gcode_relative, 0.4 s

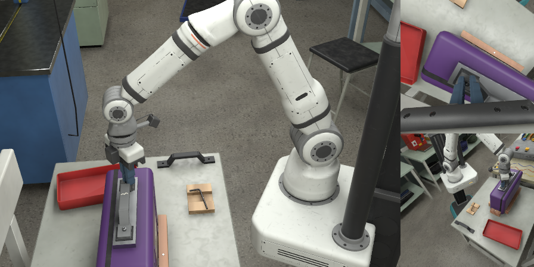R 479 245 974, 0 0 -100, -89 46 0, 9. Base. Camera -69 1035 1793, 32 -74 -59, -92 -39 -2

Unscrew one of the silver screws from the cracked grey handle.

G91 G1 X2.5 Y-1.0 Z-0.1 A0.3 B0.2 C15.8 S0.0
